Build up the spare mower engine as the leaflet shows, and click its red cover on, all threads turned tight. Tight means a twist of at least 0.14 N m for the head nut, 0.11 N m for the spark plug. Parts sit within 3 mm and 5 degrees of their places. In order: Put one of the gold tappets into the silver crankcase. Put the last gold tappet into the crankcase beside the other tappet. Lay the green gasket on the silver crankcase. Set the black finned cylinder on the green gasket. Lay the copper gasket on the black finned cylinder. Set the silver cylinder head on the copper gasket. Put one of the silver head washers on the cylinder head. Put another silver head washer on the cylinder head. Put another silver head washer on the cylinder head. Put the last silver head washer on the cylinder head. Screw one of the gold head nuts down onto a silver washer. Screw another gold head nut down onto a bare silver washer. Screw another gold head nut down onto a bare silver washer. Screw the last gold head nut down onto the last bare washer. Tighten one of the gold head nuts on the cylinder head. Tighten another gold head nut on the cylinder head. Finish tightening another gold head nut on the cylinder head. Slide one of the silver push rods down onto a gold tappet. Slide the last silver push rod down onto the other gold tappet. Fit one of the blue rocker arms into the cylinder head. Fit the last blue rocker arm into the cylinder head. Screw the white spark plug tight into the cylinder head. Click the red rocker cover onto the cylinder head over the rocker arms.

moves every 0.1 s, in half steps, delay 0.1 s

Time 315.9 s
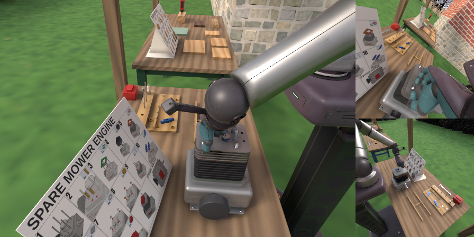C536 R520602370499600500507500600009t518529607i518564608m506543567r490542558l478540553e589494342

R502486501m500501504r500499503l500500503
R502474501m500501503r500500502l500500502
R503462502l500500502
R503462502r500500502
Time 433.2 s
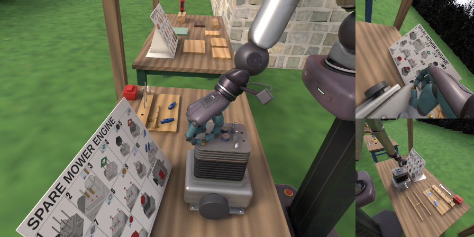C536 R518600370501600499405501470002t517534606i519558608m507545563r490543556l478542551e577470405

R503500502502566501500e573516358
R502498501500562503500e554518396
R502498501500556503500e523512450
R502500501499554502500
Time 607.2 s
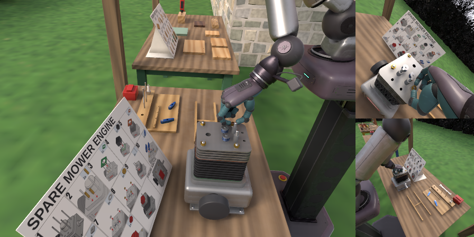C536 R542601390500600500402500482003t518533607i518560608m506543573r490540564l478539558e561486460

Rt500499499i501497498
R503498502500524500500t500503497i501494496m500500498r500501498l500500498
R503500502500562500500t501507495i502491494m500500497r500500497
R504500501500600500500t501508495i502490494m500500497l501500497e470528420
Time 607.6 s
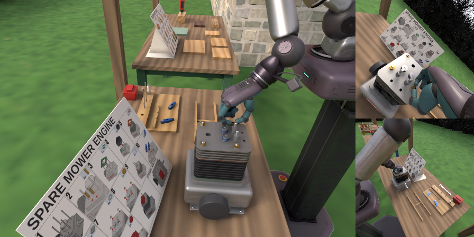C536 R542600390500600500401500488001t517535606i518558609m506544573r490540566l479539560e561486459

R504500501500622500500t501509495m500500497r500500497l501501497
R506500499502632501500m500500497r500500497
R506498499502634501500m500500497l500500498
R507498497502612501500t501509496m500500497r500500497l500500498
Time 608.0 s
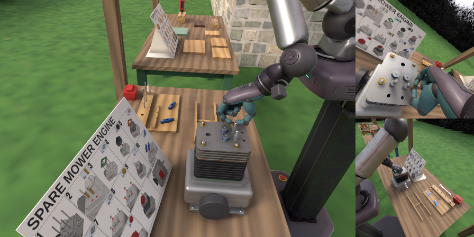C536 R542600390500600499411500545001t517534606i519558608m507544569r490540562l479540556e556491446

R506498499502572501500
R504498498500536500500t501510496m500500497r500501497l500501498
hold
Rm500500497r500501498l500501498
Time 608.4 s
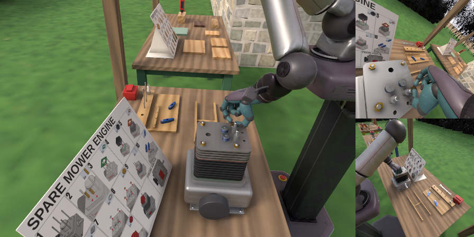C536 R542600390499600500442499582001t518535606i519558609m507544566r490540559l478540554e554495438

hold
R502500501500492500500t501507497i501492496m500501499r500501499e497504505
R502500501500456500500t500502499i500497499m500500501r500500501e502492521
R499500502500416500500t500499500i500501500l500500501
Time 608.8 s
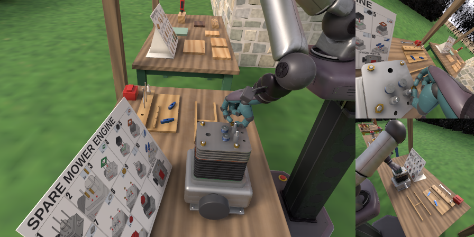C536 R543600390499600500443500582001t518535606i519559609m507544563r490541557l478541552e554496438

R499500502500384500500t500497500i500503500
R499500504500368500500
R500498503500362500500e533460599
R502498504500368500500i500501500m500500503r500499502l500500501
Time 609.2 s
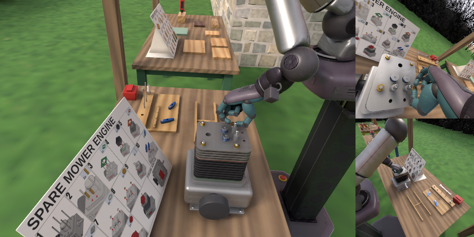C536 R542601390500600500410500543004t518533606i519561609m507544564r490541558l478541553e556491446

R505498503499402502500t500501500
R505498503499444502500
Rm500500502r500500502l500500501
Ri499500499m500499504l500500502
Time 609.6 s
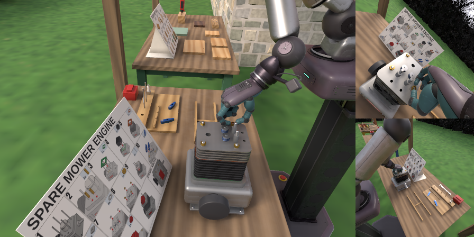C536 R542601390500600500401500485005t518533606i519562609m507544567r490540560l478541554e561487459

R500498503t500499500m500499505r500500502l501498503
Rm500500505r500500502l501498503
R500498503500502500500t500504500i501495500r500500505l501498504
R502498501500506500500i501495500
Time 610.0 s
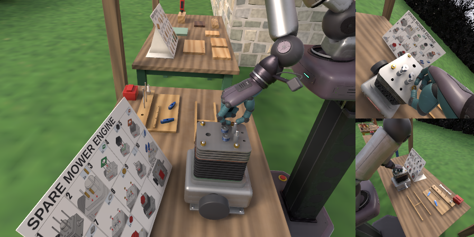C536 R542600390500600500402500482004t518533606i518562608m507543572r490540562l478539557e561486460

R502496501500508500500i501495500
Rt500498500i500499499
R502498501500526500500t500502498i500495497m500500499r500500499l500501499
R503500502500562500500m500500498r500500497l500501498e477520449
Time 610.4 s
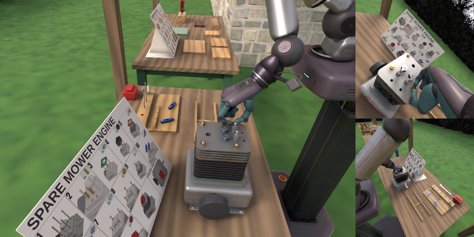C536 R542600390500600500401500485001t517535607i519559609m507544574r490540566l479539560e561486459

R504500501500600500500t501504498m500500497l501500497
R506500499500622500500t501505497i501494497m500500497r500500497l501500497
R506500499502630501500t501506497m500500497r500500497e467544408
R506500499502634501500t501507497i501493497m500500497r500500497l500500498
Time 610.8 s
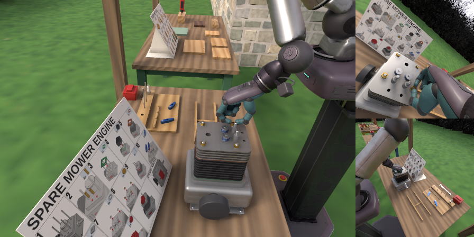C536 R542600390500600499404500528001t517534606i518558608m507544571r490540563l479539557e557489450

R506498499502612501500t501508497m500500497l500501498
R506498499503574500500t501509496i501492496m500500497r500501498l500501498
hold
Rt502510495i502490495m500500497r500501498l500501498
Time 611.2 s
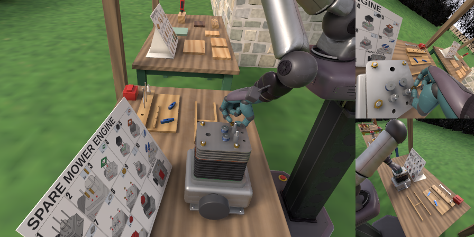C536 R542600390499600500439500579001t517535606i518558608m507544567r490540560l479540554e554495439

hold
Ri502490494m500501498r499501498l500501498
R502500501499492502500t501507496i502492496r500501499
R502500501499458502500t500502499i500497499m500500501r500500501l500500501
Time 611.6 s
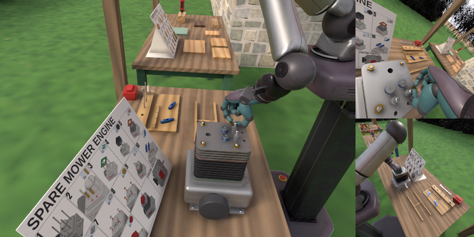C536 R542600390500600501444499583001t518535607i518558608m507544564r490541558l479541552e553496438

R500500503499416502500t500499500i500501500
R499500502500384500500t500497500i499503500e520464565
R499500504500368500500
R500498503500362500500
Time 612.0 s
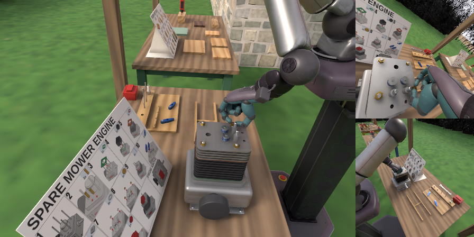C536 R542600390499600500419500558003t518534606i518559608m507544565r490541559l478541553e555493443

R502498504500368500500t499500500i500502500m500499503r500500502l500499501e536466606
R505498503500402500500t500501500
Ri500500499m500500505l500500502
Rm500500505r500500502l500500503
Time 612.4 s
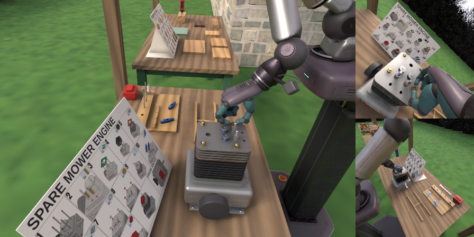C536 R542600390500600500400500492005t517532606i518562609m507543567r490541560l478540554e560487458

Rm500500505
Rm500500502r500500502
Rm500500502r500500502l500500502
R502498501499502502500t500504500i501495500r500499504l501499503
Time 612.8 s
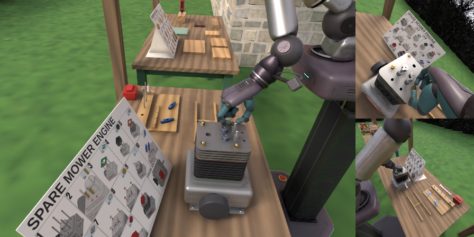C536 R542600390500600500402500482004t518533606i518562608m507543573r490541563l478540557e561487460

R502498501499506502500
R502498501500530500500t500504500i501495500
R503500502500568500500t500498499i500499499e476518444
R503500502500602500500t500502497i500496497m500501499r500500499l500500499
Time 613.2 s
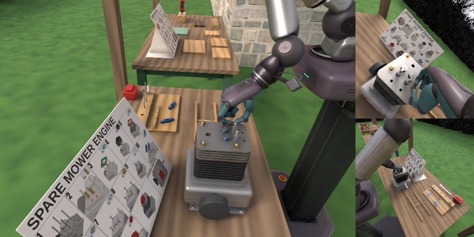C536 R542600390500600499400500490001t517535607i519559609m507543574r491540566l479539560e561487459

R504500501500622500500t501506496i501493496m500500497r500500497l500500497
R507500500500632500500t502510495i502492495
R506498499503634500500i502492496m500500497r500500497e470548418
R506498499503612500500i502491495m500500497r500500497l501501498
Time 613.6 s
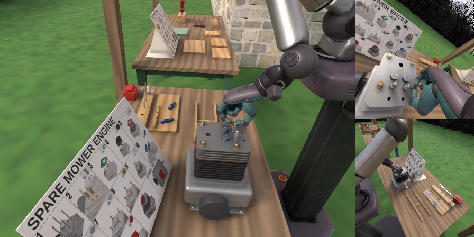C536 R542600390499600499415500553002t517534606i519558608m507543571r491540564l479539557e556491447

R504498498503574500500m500500497l501501498
Rm500500497r500500497l501501498
Rm500500497r499500497l500500498
hold
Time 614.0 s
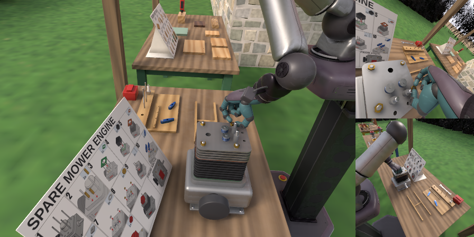C536 R542600390499600500443499582002t517534606i520558608m507543567r491540560l479540555e553496439

Rm500500497r500501497l500500498
R500500500500492500500t501508496i500493496r500501499
R500500500500456500500t500503499i500497499m500500501r500500501l501500500
R499500502498416499500t500499500i500501500l500500501
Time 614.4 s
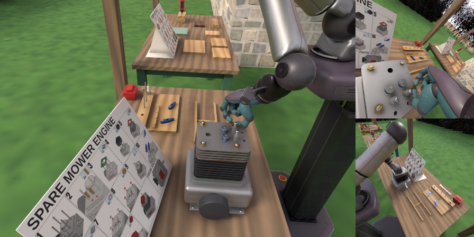C536 R542600390500600501442499582001t518534606i519558608m507543564r490540558l479540553e553497439

R499498502497384500500t500497500i501502500
R499498504500368500500e526460584
R502498504499362502500t500499500i500502500l500500501
R502498504500368500500m500500502r500500501
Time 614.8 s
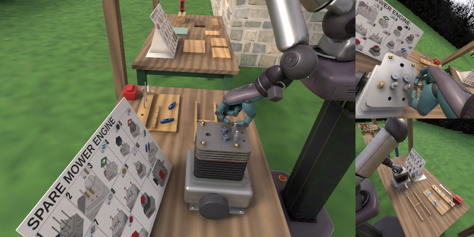C536 R542601390500600500406500534005t518532606i520560608m507543566r490540559l478540554e556491446

R505498503500402500500i499501500m500500504r500500502l501499502
Rm500500503l500500502
R506498502499476502500m500500503r500500502l501499502
R503498502m500500503r500501503l500500502
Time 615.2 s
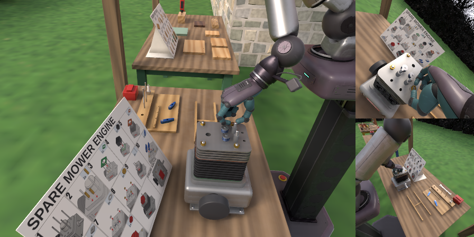C536 R542600390500600500401500484005t518532606i519561608m507543570r490540561l478540556e561487459

Rm499500503r500501503
Rm499500503r500500502l500500502
Rr500500502
R502500501500502500500t500505500i500495500r500500502l501499502
R502500501500506500500
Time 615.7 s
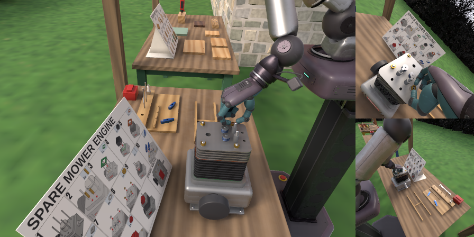C536 R542600390500600500402500482005t518532606i519561608m506543574r490540565l478539558e561486460

R502500501500530500500i500495500e486512478
R503500502500568500500t500498500i500499499
R504500501500602500500t501502498i501495497m500500499r500500499l500501499
R504500501500624500500t501506496i501493496m501500497r500500497l500500497e465538404
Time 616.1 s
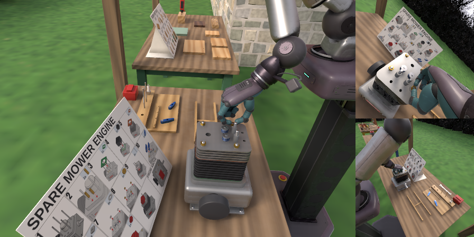C536 R542600390500600499400500495001t517535607i518559609m506543574r490540566l479539560e560488458

R506500499500632500500t501509495i501491495
R506498499502634501500m500500497r500500497l501500497
R506498499503612500500t502511495m500500497r500500497l501501497
R506498499503574500500m500500497
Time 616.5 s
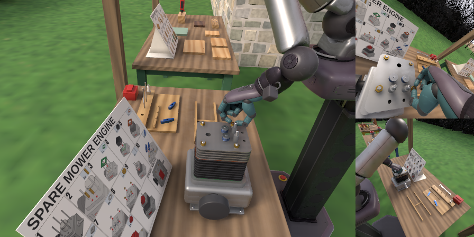C536 R542600390499600499420500560002t517534606i518558608m507543571r490540563l479539557e554493444

Rm500500497r500500497l500500498
Rm500500497r500500497l500500498
hold
Ri502490495m500500497r499501497l500501498
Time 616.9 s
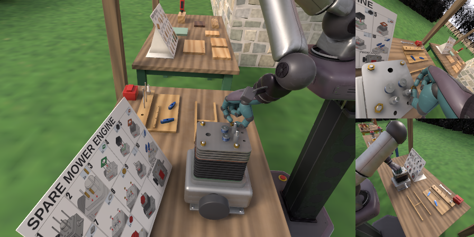C536 R543600390500600500443499582001t518535607i518558608m507543567r491540560l479540554e553496439

R500500500500494500500t500507496i501493496r500501499
R500500500500458500500t500502499i500497499m500500501r500500501l500500501e503492520
R499500502500416500500t500499500i500501500
R499500502499382502500t500497500i500502500
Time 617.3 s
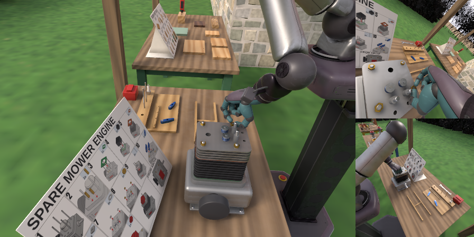C536 R542600390500600501439499580001t518535606i518559608m507543564r490541558l479540552e553496439

R499498504499368502500
R502498504500362500500e534460602
R504498505500368500500t500501500i500502500m500500501r500500501
R505498503500402500500t500501500
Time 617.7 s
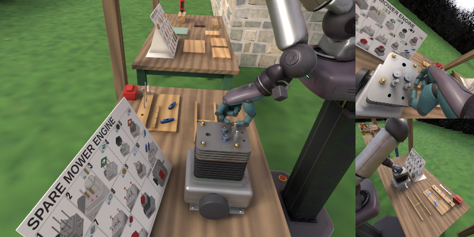C536 R541601390500600500403500525004t518532606i518560608m507543566r491540559l479540553e557490450

Rm500500503r500500502l500500502
Rm500500503l500499502
Rm500500505r500499503l500499504
Ri500499500m500500504r500499503l500499504
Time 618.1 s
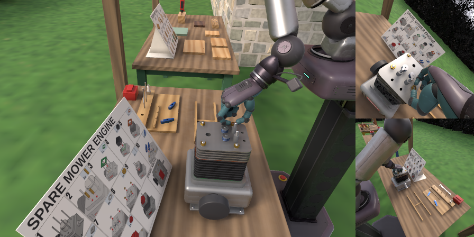C536 R542601390500600500401500483004t518533606i518562608m507543569r491540561l479540555e561487460

Rm500500504l500500503
Rt499504500i500494500r499501503l500500502
R500498503500506500500
R502498501500530500500i501494500m500501501
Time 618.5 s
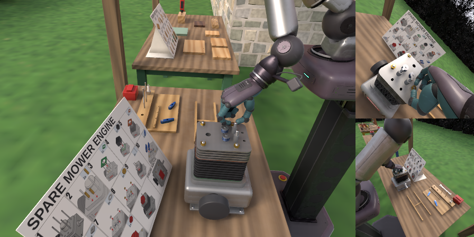C536 R542601390500600500402500482003t518534606i518560608m507543574r490540564l478539559e561487461

R503500502500568500500t500498500i500498499e476520444
R504500501500602500500t501502498i501495497m500500499r500500499l501500499
R506500502500622500500t501507496i501492495m500500497r500500497l501501497
R507500500502632501500t502510495i502491495e466542410
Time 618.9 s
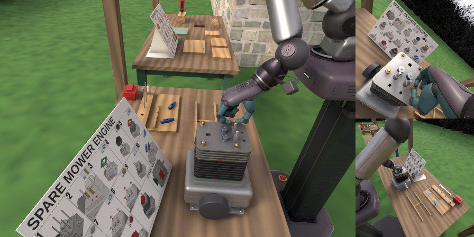C536 R542600390500600499401500511002t517534607i518558609m507544574r490540566l478539559e558489454

R507500500502634501500m500500497r500500497
R506500499503612500500t502511495i502490495m500500497r500500497l501500498
R506500499503572500500m500500497l501500498
R503500500500536500500m500500497r500500497l500500498
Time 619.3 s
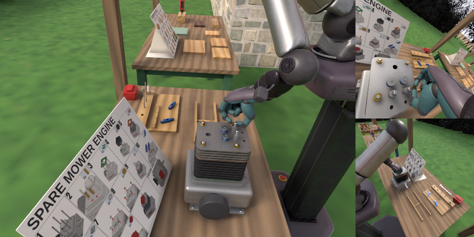C536 R542600390499600499426500567001t518534607i519558609m507543571r490540562l479540556e553495441

R503500500i502490494m500500497r500501497l500500498
R502500501500504500500
Rm500500497r500501497l500501498
hold
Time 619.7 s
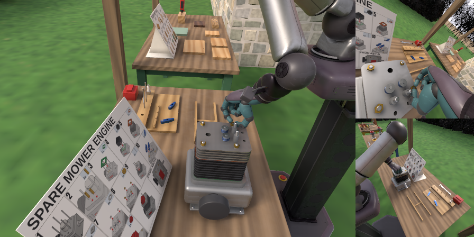C536 R543600390499600500444500583001t518535607i519558609m507544567r490541559l479540554e553497439

R500500500500492500500t500507496i501492495
R500500500500458500500t500502499i500497499m500500501r500500501l500499501
R499500502500416500500t500499500i500501500e513476541
R499500502500384500500t500496501i500503500
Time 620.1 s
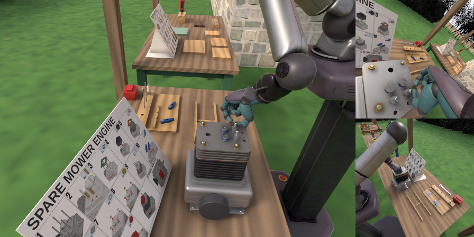C536 R542600390500600501439499579001t518535606i518558609m507544565r490541557l478540552e553496439

R500500503500368500500m500500501
R502498504500362500500t500498500
R504498505499368502500t500501500i500502500m500500502r500500502l501500502e536464609
R504496505499402502500t500501499i500501499m500500505r500500503l500500503
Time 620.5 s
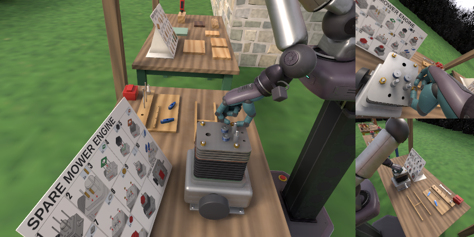C536 R542601390500600500406500534005t518531607i518561609m507544566r490541558l478540553e557490450

Rm500500505r500500504
R503498502500476500500m500500505r500500503l500500503
Rr500500503
Rm500500502
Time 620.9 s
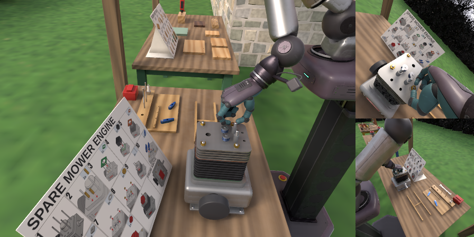C536 R542600390500600500401500483005t518532606i518562608m507543572r490541562l478539556e560487461

Rr500500502l501500502
Rr500500502
R502498501499502502500t499505500i500495500m499500501r500499502
R502498501499506502500
R502498501500530500500t500504500i501495500
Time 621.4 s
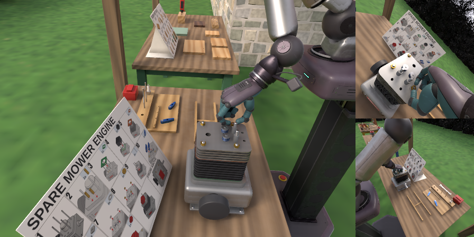C536 R542601390500600500402500482004t518533606i518561608m507543574r490541565l479539559e561487461

R503500502500568500500t500498499i500499499e476518444
R504500501500602500500t501502498i501496497m500500499r500500499l500500499
R506500499500624500500t501506496i501493496m501500497r500500497l500500497
R507500500500632500500t502509495i502492496e467544408
